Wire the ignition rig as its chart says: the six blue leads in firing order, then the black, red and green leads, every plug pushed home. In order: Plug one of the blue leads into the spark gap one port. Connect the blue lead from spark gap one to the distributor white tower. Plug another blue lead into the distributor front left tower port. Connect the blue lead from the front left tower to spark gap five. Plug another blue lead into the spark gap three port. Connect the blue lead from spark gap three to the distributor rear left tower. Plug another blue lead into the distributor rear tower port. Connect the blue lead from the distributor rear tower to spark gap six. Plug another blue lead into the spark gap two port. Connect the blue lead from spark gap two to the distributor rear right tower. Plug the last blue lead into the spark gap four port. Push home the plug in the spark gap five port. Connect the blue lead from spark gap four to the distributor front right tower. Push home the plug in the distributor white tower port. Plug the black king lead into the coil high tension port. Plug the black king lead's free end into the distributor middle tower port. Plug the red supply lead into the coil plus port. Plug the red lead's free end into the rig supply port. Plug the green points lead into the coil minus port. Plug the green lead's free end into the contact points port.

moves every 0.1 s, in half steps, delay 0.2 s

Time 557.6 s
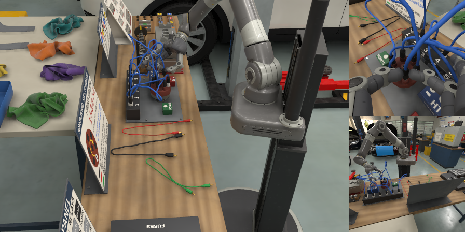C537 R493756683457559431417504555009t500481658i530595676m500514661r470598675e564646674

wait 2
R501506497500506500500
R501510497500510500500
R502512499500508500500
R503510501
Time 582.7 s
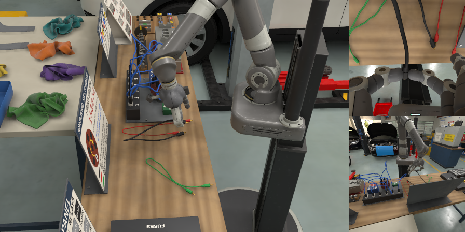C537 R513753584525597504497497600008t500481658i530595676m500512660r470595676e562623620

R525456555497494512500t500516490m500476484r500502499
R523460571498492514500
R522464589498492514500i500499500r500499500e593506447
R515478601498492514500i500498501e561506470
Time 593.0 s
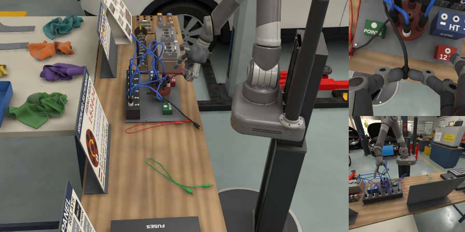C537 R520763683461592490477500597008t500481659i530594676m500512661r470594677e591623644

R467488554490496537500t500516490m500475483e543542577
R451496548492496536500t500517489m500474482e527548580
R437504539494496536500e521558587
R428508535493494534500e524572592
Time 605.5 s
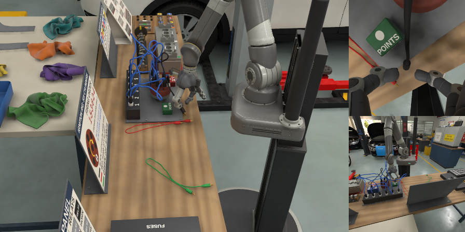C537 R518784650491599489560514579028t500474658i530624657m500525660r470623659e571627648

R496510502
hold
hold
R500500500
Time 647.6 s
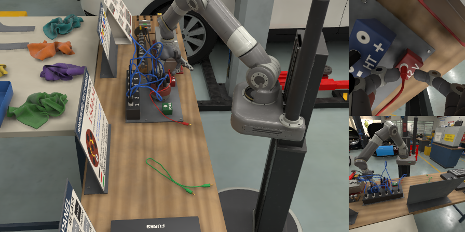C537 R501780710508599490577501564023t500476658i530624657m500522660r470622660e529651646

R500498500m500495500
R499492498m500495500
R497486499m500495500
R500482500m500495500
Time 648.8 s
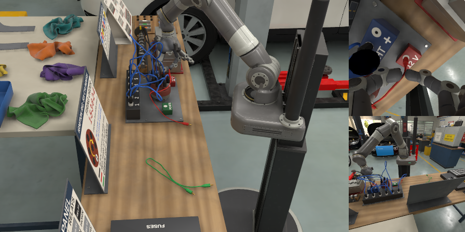C537 R500770709508599490577500564004t500480657i530624657m500507660r470624657e532646643

Rt500506500
Rt500505500
Rt500506499m500498499
Rt500506496i500497503m500489493r500499500
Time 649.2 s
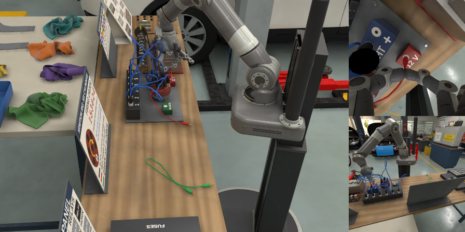C537 R500770709508599490577500564000t500485658i530625656m500505661r470623658e532646643

Rt500511492i500493506m500480486r500496503
Rt500510493m500481487r500498502
Rt500503496i500498502m500494493r500502498
Rt500493500i500504497m500510498r500507494
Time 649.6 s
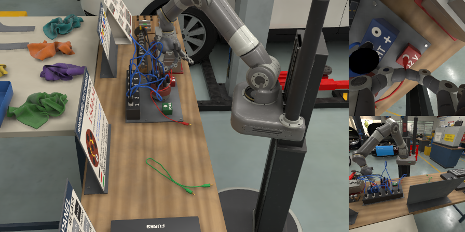C537 R500770709508599490577500564000t500487659i530623659m500505661r470619662e532646643

Rt500490499i500505495m500516499r500505496
Rt500488500m500518500r500505496
Rt500493500i500502498m500511501r500505496
Ri500505496
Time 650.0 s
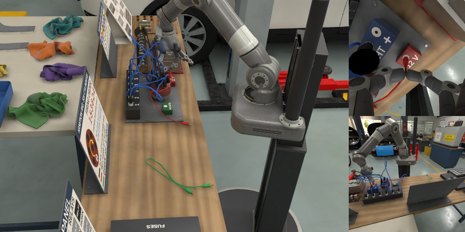C537 R500770709508599490577500564005t500483658i530623659m500511659r470620661e532646643

Ri500505496
R500502500
R500508500
R502514499
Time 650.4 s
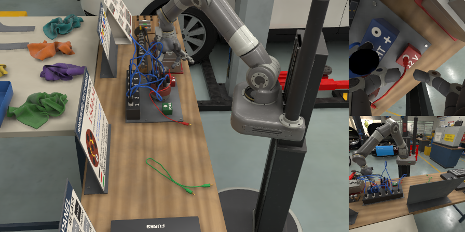C537 R500770709508599490577500564023t500476657i530624658m500522660r470624657e532646643

R502522499
R503526501
R501526502
R500524500
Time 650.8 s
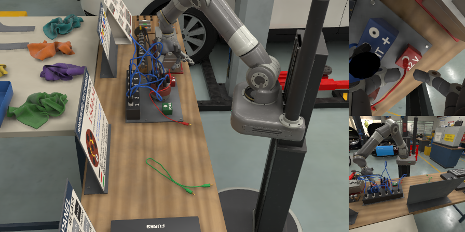C537 R501773709508599490577500564023t500476658i530624658m500522660r470625657e531648644

R500524500
R500520500
R500512500
R500506500
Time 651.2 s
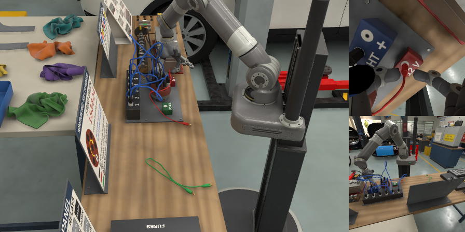C537 R501779709508599490577500564023t500476658i530624658m500522660r470625657e529650646

R499504498
hold
Rt500500501
hold
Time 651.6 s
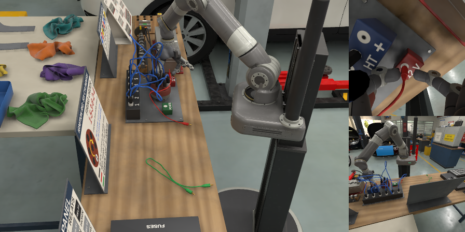C537 R501780709508599490577501564022t500477657i530624658m500522660r470625657e529651646

hold
R499504498t500499501
hold
R497504499
hold
Rt500498501
hold
Rt500499500m500495500
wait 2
Rt500499500m500495500
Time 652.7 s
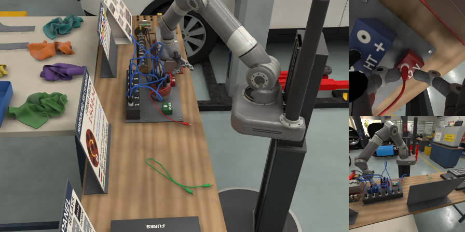C537 R501781709507599490577501564021t500477658i530624658m500522660r470625657e529651646

Rm500496500
Rm500496500
Rm500495500
hold
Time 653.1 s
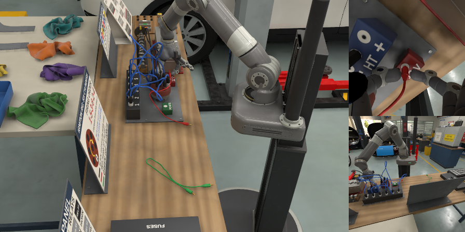C537 R501781709507599490577501564015t500477657i530624658m500515660r470625657e529651646

Rm500495501
Rt500503499i500501499m500497498r500499501
Rt500509497i500498502m500489493r500495504
Rt500515493i500494505m500481486r500493506
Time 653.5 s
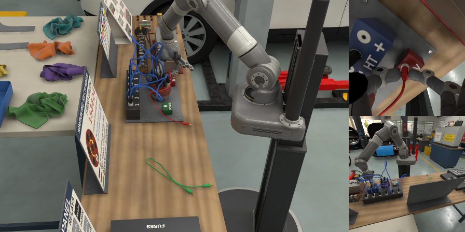C537 R501781709507599490577501564011t500477657i530624658m500512660r470625657e529651646

R499500498t500516492i500491507m500478485r500493506
R500496500t500516492i500491507m500477485r500492506
R500492500t500513494i500492506m500478487r500492506
R500488500t500514493i500492505m500476484r500492506
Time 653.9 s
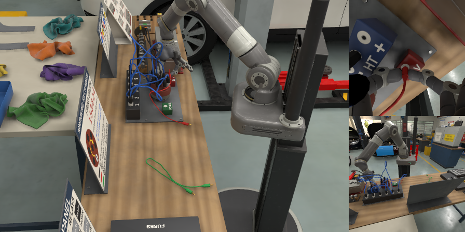C537 R501781709508599490577500564007t500481657i530618663m500511659r470619662e529651646

R500484500i500492505r500492505
R500480500i500493504r500492505
R499478498t500511494i500492505m500480487r500492505
R500476500t500508496i500492505m500485491r500492505
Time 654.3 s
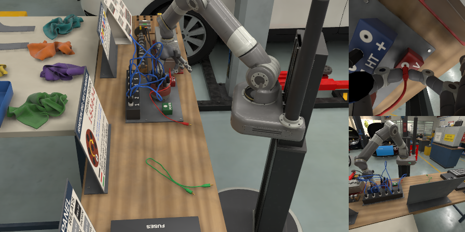C537 R501779709508599490577500564007t500481657i530608670m500511660r470610668e529650645

R500474500t500506497i500492504m500488493r500492504
R500472500i500497501r500496502
R500476500r500498501
Ri500499500r500498501
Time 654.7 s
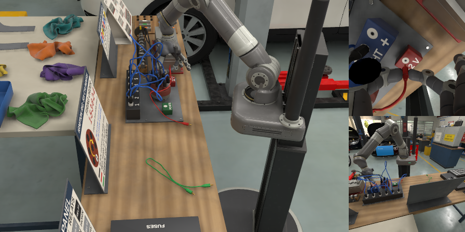C537 R500773709508599490577500564007t500481657i530599675m500511660r470600674e531648644

Ri500497501
hold
hold
hold
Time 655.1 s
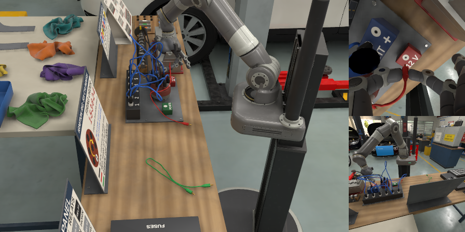C537 R500770709508599490577500564007t500481657i530597675m500511660r470597676e532646643

hold
hold
R501498502500504500500
R500496504500512500500
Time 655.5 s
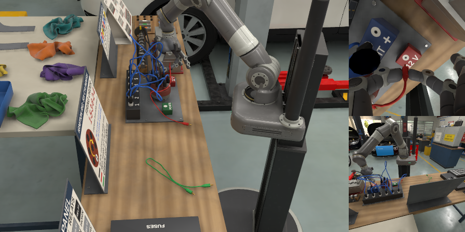C537 R500770709508599490577500564007t500481657i530595676m500511660r470597676e532646643

R500494509499522498500
R500492511499528498500t500507497m500487492
R499492513498532501500t500509496m500484490
R498490514498536501500t500510495m500482488
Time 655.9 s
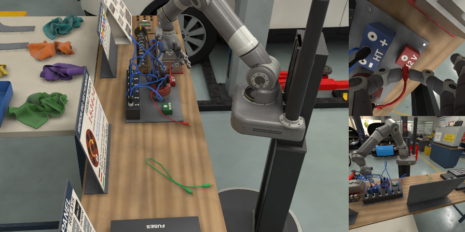C537 R500769711508599489584500555007t500481657i530595676m500511660r470597676e531647643

R493492514500536500500t500512494m500480487
R488494512500536500500t500513493m500478485
R484496509500534500500t500515492m500476483
R478496510500530500500
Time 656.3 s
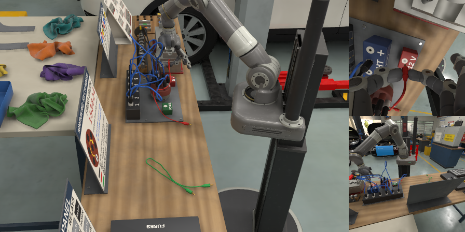C537 R499768714504599487595500530007t500481657i530595676m500511660r470597676e530649644

R472496506500520500500t500514493
R465498500501510497500t500515492m500475484
R460500498501504497500
R457500497501502497500t500512494i500498501m500479488r500499500
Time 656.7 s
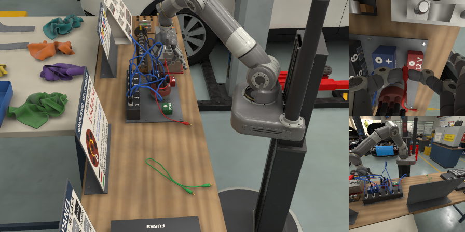C537 R494767715502599486599500511007t500481657i530595676m500511660r470597676e528652645

R459502496t500509496i500495502m500484491r500497501
R460502494t500507497i500496501m500487493
R464504494i500499500r500498501
R471502493499500498500i500502499r500499500
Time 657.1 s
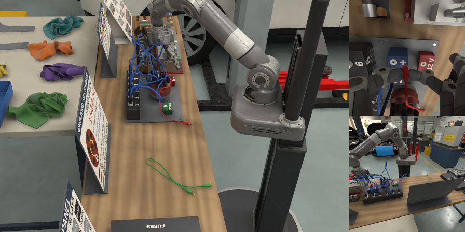C537 R485767714504599487600498509007t500481657i530593677m500511660r470595677e523656644

R480504494
R488504497
hold
hold
